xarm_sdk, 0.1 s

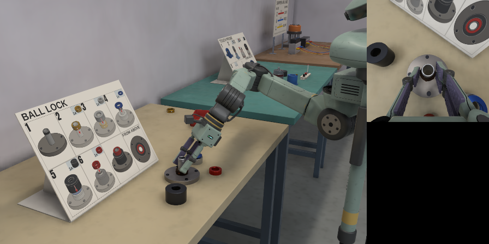R 509 450 904, 32 49 -81, 84 -54 0, 36. Base. Camera -257 1260 1423, 65 -69 -32, -73 -69 0
arm.set_servo_cartesian([509.4, 449.6, 904.3, 179.8, -35.8, 57.8])
arm.set_gripper_position(255)
base.move(0.0, 0.0, 0.0)

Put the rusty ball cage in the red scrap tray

arm.set_servo_cartesian([509.4, 449.6, 908.3, 180.0, -35.6, 57.7])
arm.set_gripper_position(197)
